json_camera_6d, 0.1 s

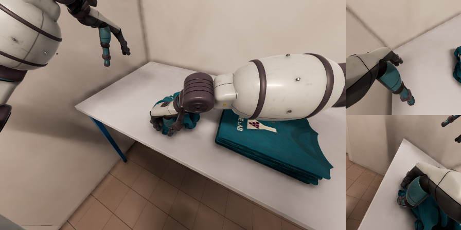R -39 62 501, 1 69 72, -82 -41 40, 37, tips 22 28 153, 29 85 155, 6 87 154. L -251 -266 521, 0 70 72, -30 68 -67, 119, tips 22 14 152, 30 -130 154, 6 -130 154. Base. Head 17 46. Camera 426, 0 -70 -72
{"right": {"position": [-0.039, 0.062, 0.501], "rotation": [-0.573, 0.593, -0.566, -0.819, -0.410, 0.401], "gripper": 0.037, "thumb": [0.022, 0.028, 0.153], "index": [0.029, 0.085, 0.155], "middle": [0.006, 0.087, 0.154]}, "left": {"position": [-0.251, -0.266, 0.521], "rotation": [0.955, 0.211, -0.206, -0.295, 0.684, -0.667], "gripper": 0.119, "thumb": [0.022, 0.014, 0.152], "index": [0.030, -0.130, 0.154], "middle": [0.006, -0.130, 0.154]}, "base": [0.000, 0.000, 0.000], "head": [0.300, 0.798]}

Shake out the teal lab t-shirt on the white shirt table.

{"right": {"position": [-0.039, 0.063, 0.502], "rotation": [-0.574, 0.591, -0.567, -0.818, -0.408, 0.405], "gripper": 0.029, "thumb": [0.022, 0.032, 0.153], "index": [0.029, 0.080, 0.155], "middle": [0.006, 0.082, 0.154]}, "left": {"position": [-0.251, -0.266, 0.521], "rotation": [0.955, 0.211, -0.206, -0.295, 0.684, -0.667], "gripper": 0.119, "thumb": [0.022, 0.014, 0.152], "index": [0.030, -0.130, 0.154], "middle": [0.006, -0.130, 0.154]}, "base": [0.000, 0.000, 0.000], "head": [0.300, 0.798]}
